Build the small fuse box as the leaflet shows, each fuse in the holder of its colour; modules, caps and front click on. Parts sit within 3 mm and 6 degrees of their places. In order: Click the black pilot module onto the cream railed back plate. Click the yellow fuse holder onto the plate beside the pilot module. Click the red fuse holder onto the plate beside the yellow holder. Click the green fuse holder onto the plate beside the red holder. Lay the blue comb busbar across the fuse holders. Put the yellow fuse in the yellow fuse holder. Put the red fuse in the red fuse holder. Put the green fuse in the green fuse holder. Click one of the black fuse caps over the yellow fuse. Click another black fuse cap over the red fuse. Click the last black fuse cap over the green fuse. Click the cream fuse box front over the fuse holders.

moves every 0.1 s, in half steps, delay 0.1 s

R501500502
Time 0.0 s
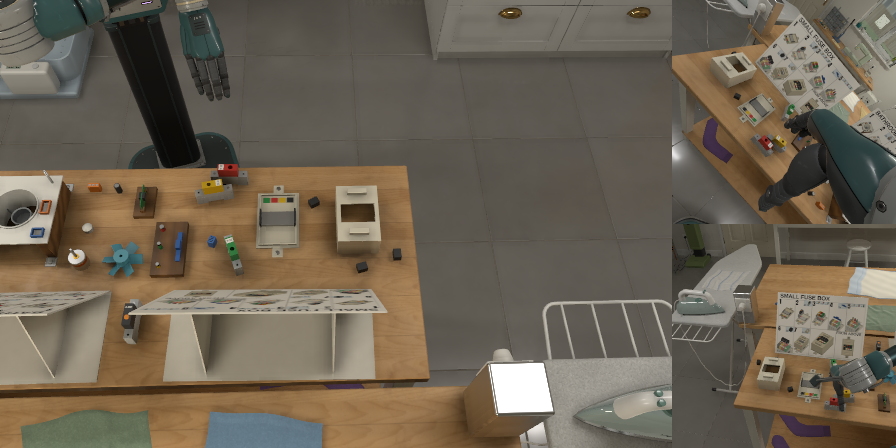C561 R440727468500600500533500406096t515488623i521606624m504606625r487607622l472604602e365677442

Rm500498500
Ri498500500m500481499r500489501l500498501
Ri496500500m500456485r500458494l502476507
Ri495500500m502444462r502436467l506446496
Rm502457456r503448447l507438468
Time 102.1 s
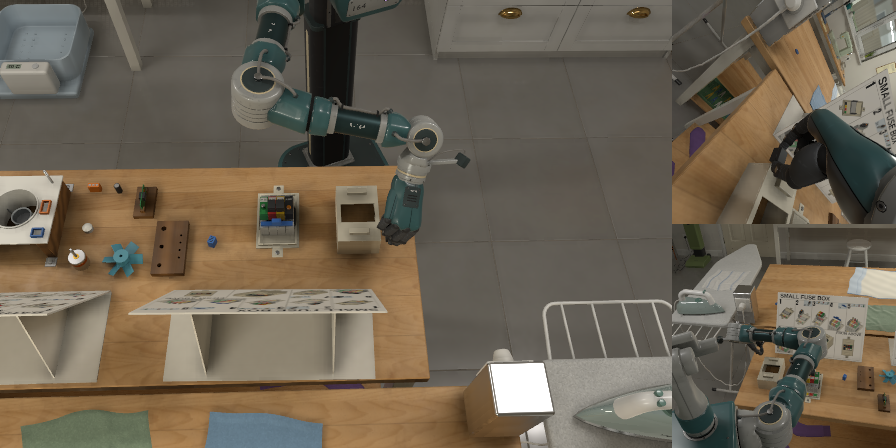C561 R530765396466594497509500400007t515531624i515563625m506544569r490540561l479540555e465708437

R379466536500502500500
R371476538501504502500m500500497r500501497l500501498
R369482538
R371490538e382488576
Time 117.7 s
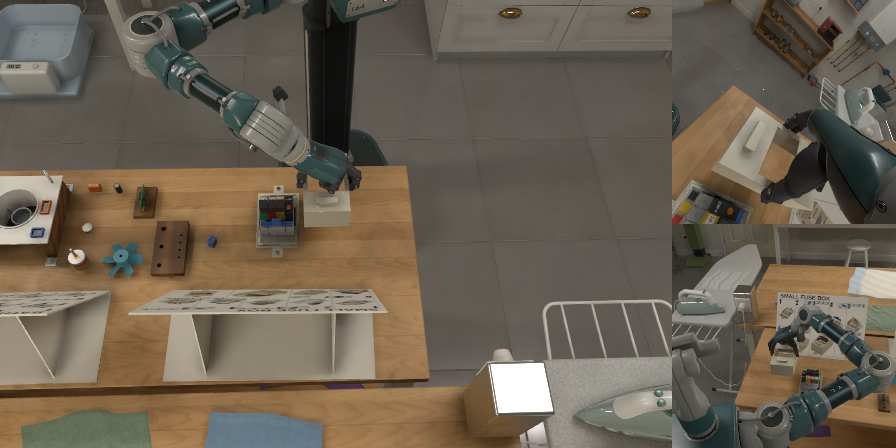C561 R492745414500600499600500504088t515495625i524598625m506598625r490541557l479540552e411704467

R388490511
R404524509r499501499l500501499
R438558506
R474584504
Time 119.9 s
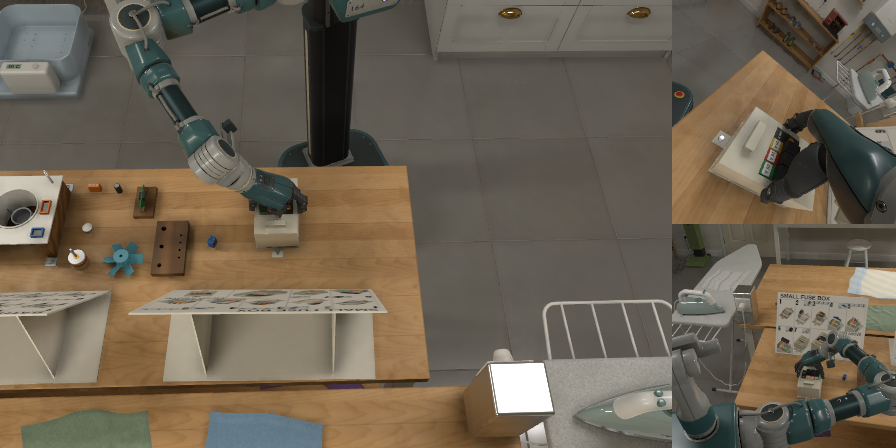C561 R471774415500600499600500503088t515495625i524598626m506598625r490542556l478542551e404709477

R502520504500500500500
R501522502
R499522503
hold
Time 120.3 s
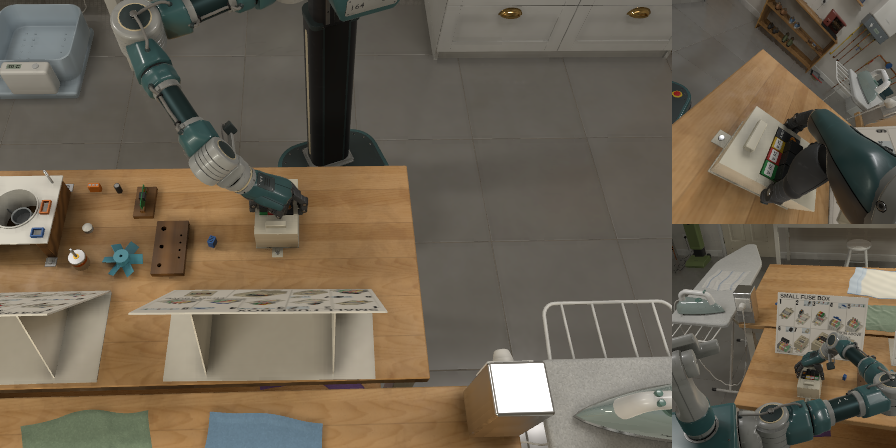C561 R471776415501600498600499503088t515494624i524597626m507597625r490542556l478542551e404709477

hold
R499510503
R499500503
R501496502
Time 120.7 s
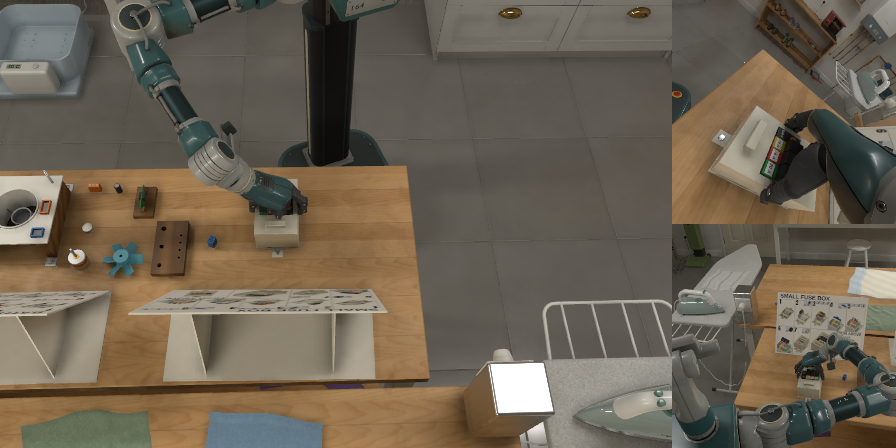C561 R471775415501600499600499503088t515495624i524598626m507598625r490542556l478542551e404709477

R502492504
R502492504
hold
hold
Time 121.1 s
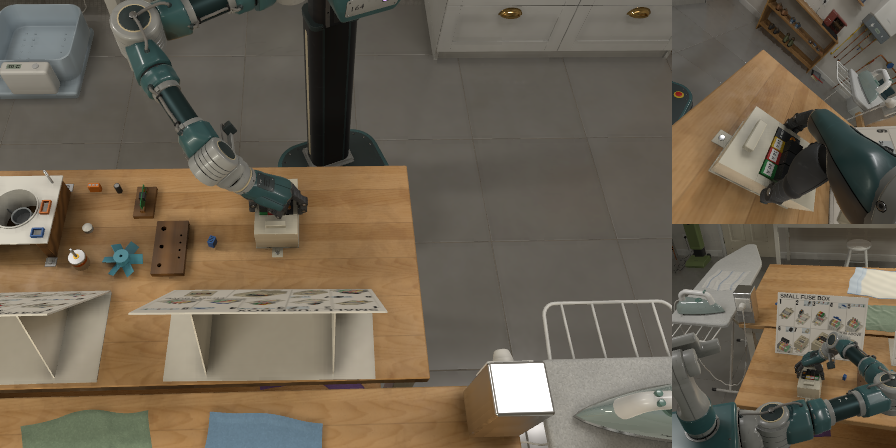C561 R471775415501600499600499503089t515494624i524598626m507598625r490542556l478542551e404709478

Rt500511502i500494501m500494500
R502496504t501500500i500499500m500499500
Rt500499500i500501500m500501500
Rt500499500i500502500m500502500
R501498502t500499500i500502500m500502500
Rt500499500i500503500m500503500
R505500502t500495499i500505499m500507500r500500503l501498502
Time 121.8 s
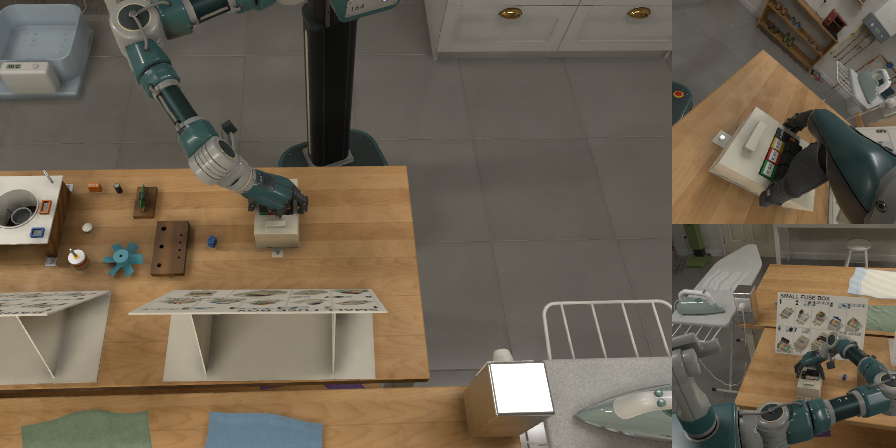C561 R471775415500600499600500503094t515492624i524601625m507600625r490542556l478542551e404709478

R507498501500498500500t500496499m500506500r500499503l500499503
R505490502r500498507l501498506
R503480503l500500504
R502464504i500501500l500499502
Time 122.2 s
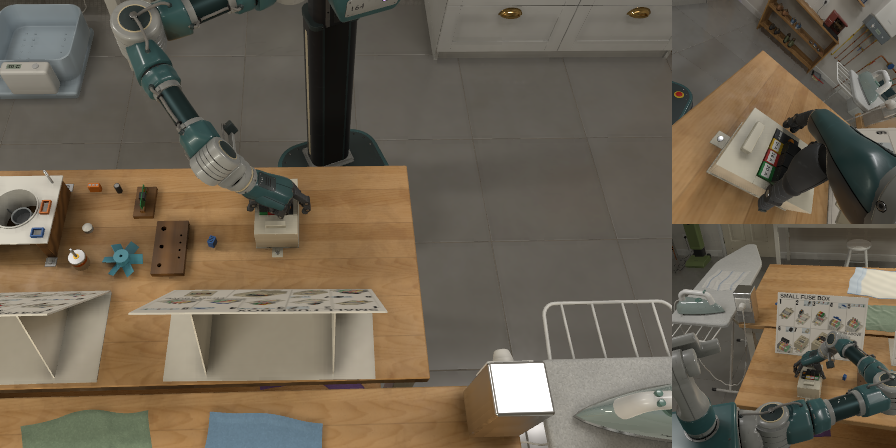C561 R471774415501600499600499504096t516487623i524605624m507606625r490541561l478540555e404709477

R501448502r500500502l500500502
R501430502r500500502
R502418504
R502416504r500500502l501500501
